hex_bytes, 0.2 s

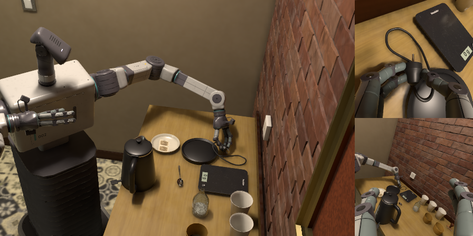R -332 783 1049, 88 7 47, 45 -42 -78, 126, tips 0 -75 146, 12 74 147, -12 74 147. L 291 1237 1450, 16 81 -57, -74 -28 -61, 22, tips 0 20 144, 12 -22 146, -12 -17 145. Camera 1286, 3 60 80, 100 -5 0

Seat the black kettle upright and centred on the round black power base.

80080080080080080000080080080080080080080080080087971078F742799927F22800800800800800800800800800
